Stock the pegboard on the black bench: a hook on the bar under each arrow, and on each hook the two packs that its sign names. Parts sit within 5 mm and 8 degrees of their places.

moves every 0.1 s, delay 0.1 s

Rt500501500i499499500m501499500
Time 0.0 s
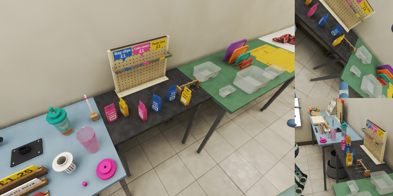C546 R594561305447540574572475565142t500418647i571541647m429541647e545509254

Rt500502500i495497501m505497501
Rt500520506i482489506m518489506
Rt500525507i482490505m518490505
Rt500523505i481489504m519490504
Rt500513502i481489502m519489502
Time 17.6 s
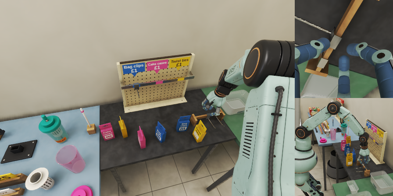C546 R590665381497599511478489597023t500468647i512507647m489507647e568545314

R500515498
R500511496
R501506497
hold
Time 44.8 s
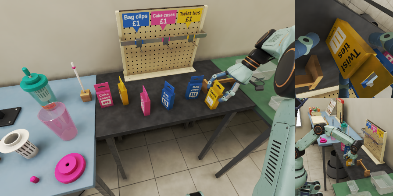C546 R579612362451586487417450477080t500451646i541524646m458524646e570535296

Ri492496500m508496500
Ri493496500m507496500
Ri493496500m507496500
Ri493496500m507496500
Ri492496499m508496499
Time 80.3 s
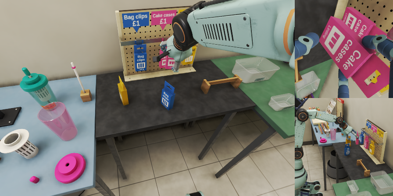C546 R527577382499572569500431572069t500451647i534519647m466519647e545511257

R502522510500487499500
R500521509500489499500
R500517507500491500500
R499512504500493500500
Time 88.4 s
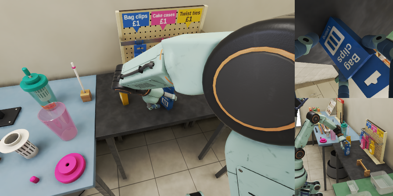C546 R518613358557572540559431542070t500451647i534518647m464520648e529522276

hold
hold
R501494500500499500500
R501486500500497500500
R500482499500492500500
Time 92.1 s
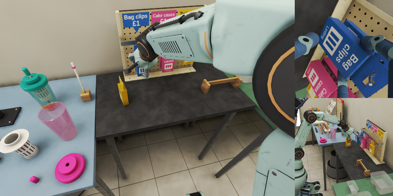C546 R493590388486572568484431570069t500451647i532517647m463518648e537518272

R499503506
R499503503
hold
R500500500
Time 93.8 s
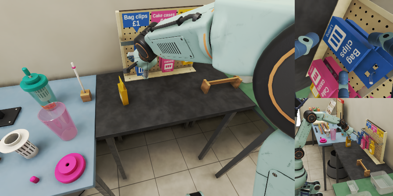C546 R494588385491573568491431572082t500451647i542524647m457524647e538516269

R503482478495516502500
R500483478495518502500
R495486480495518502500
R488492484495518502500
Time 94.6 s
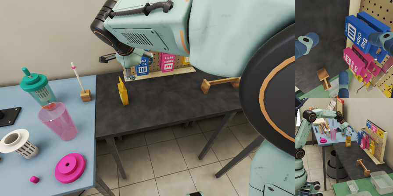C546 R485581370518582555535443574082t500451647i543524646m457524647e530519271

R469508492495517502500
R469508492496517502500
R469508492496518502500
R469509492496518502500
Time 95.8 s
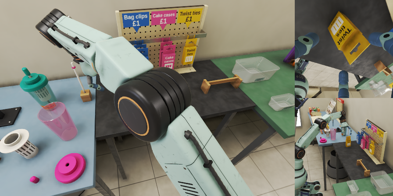C546 R461595363537591521579458544082t500451647i543524646m457524647e501547290

R500502501500501500500
R500500500
hold
R501501500
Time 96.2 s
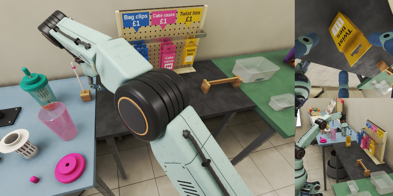C546 R461595363537591521580458543082t500451647i543524646m457524647e500547290

R502508501
R504515503
R506521504
R507523504
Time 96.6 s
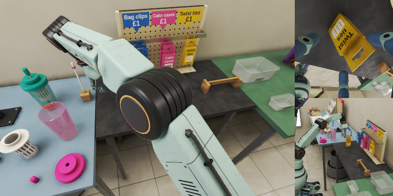C546 R463601364537591521580457543082t500451647i543524646m457524647e502546291

R506520503
R505517502
R504513502
R503510501
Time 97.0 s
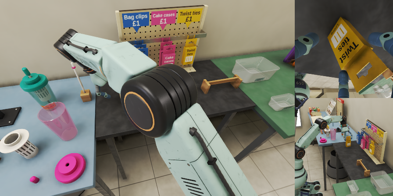C546 R465609365537591521580457543082t500451647i543524646m457524647e503546291

R501505501
hold
R500500500
hold
Ri492496500m509496500
Rm509495500
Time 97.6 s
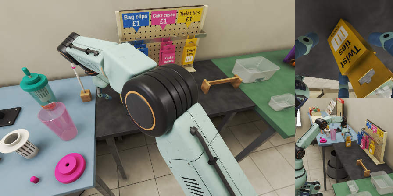C546 R466610366537591521580458543082t500451647i542524646m457524647e504546291

Ri492496500m509495500
Ri493496500m506496499
Ri493496500m509496499
Ri493497500m510496498
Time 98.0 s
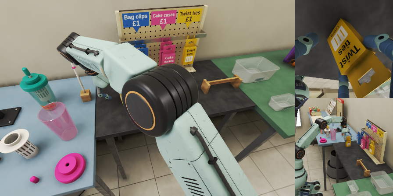C546 R466610366537591521580458543071t500451647i536520647m465519647e504546291

Rm511497498
Rm512498498
Rm512499497
Rm513499497
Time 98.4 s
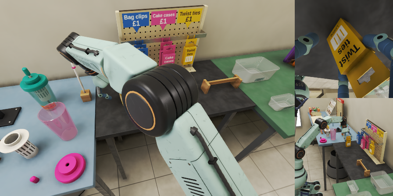C546 R466610366537591521580457543069t500451647i536519648m467518647e504546291

hold
hold
R500491500499499500500
R501481500499497500500
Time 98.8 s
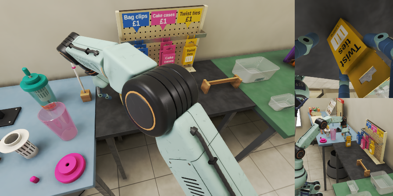C546 R466610366537591521580458543069t500451647i538519648m468519646e504545291

R507473501500492500500
R515471503500487500500
R529477505500484500500
R541486508500484500500
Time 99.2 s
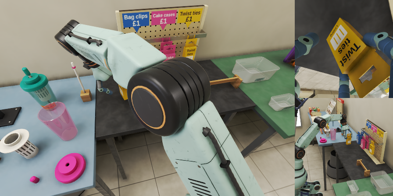C546 R470599367533591526572458555069t500451647i538518648m469519646e511536287

R548490509500483500500
R552492510500482500500
R555492510500481500500
R554492510500482500500
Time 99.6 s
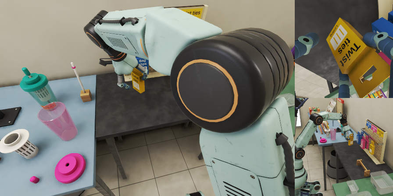C546 R492595371525591534555458572069t500451647i538518648m469519646e528524279

R553493510500482500500
R555493511500482500500
R554493511500482499500
R554493511500482499500
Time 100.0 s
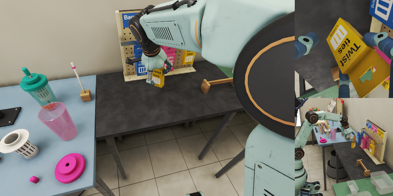C546 R515592375515591539534458584069t500451647i538518648m469519646e539517272

R555492511500481500500
R554492511500482499500
R555493511500482499500
R552494511500482499500
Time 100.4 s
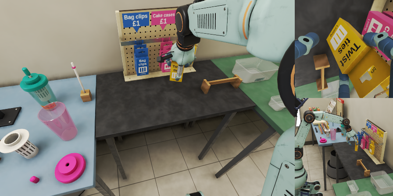C546 R538588380504591542510458590069t500451647i538518648m469519646e545516269

R549494512500482499500
R543495514500483499500
R529496518501485499500
R515498521501487500500
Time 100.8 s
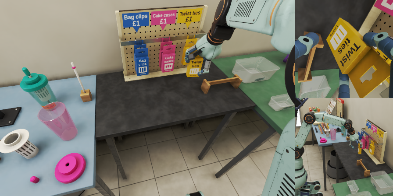C546 R556586385494591542489458590069t500451647i538518648m469519646e549517274

R505499519500491500500
R500500515500494499500
R499500508
hold
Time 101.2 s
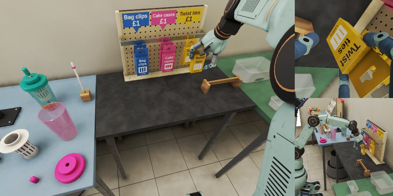C546 R560586393488591541475458587069t500451647i538518648m469519646e552522283

hold
R499500506500498502500
R499500513500495504500
R500501514500496504500
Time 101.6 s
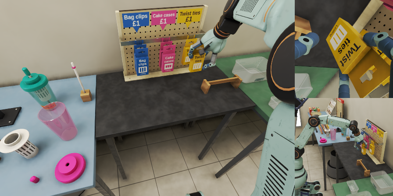C546 R560585395486590540473457586069t500451647i538518648m469519646e553524286

R500501511500498503500
R498502510
R498504511500499500500
R497504511
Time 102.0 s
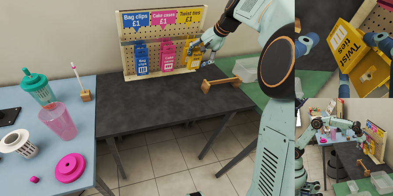C546 R559586400481590540472456586069t500451647i538518648m469519646e554528291

R497503511
R498503509
R499504507
hold
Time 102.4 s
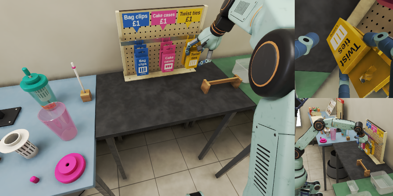C546 R558588404481590539472457586069t500451647i538518648m469519646e555531295

R499501501
hold
R500500500
Ri493499499m500499500
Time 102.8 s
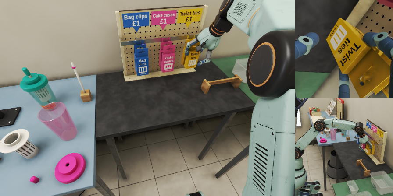C546 R558588405481590540472456585069t500451647i538518648m469519646e555531295

Ri498500500m500499500
Rt500499500i501501500m500501500
Rt500496500i504502500m499502500
Rt500494500i505503500m497503500
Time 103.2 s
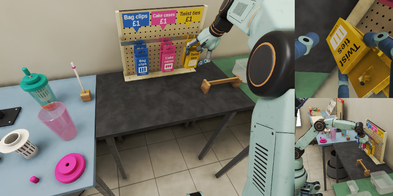C546 R558588405481590540472456585072t500450647i540519648m467519647e555532295

Rt500490500i513510499m483511500
Rt500495500i509508499m485509500
Rt500499500i505506499
Rm496502499
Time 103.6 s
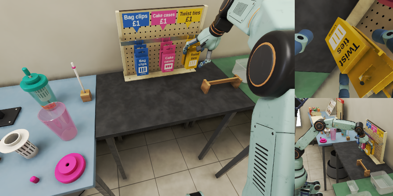C546 R558588405481590540472456585097t500442647i549527647m453528647e555531295

hold
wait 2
R500500499
R502499495
R504498489
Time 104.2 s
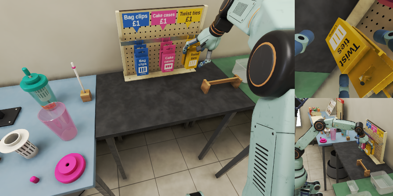C546 R558588404481590540472456585097t500443647i549528647m451528646e555531294

R506497483
R508495478
R511492470
R513488464
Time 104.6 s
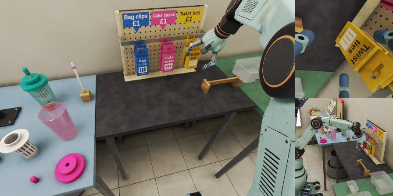C546 R561586395481590540472456585097t500443647i549528647m451528646e554524285

R513482465
R510478470
R508479476
R507481481
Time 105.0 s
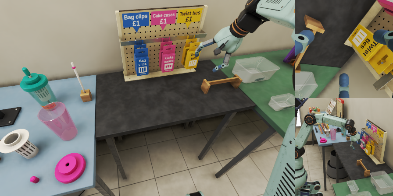C546 R566579382481590540472456585097t500443647i549528647m451528646e553518275

R505485487
R503490491
R502495495
hold
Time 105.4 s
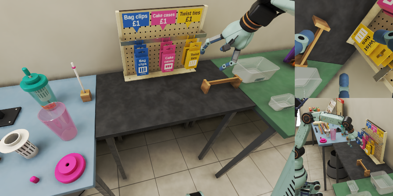C546 R568573377481590540472456585097t500443647i549528647m451528646e552516270

hold
hold
hold
hold
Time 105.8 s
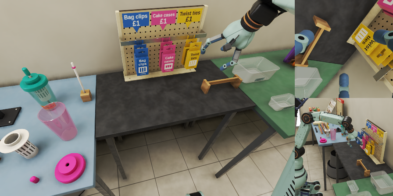C546 R568573377481590540472456585097t500443647i549528647m451528646e552516270

hold
hold
hold
hold
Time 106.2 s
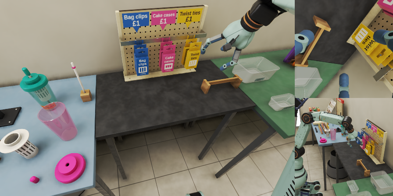C546 R568573377481590540472456585097t500443647i549528647m451528646e552516270

done
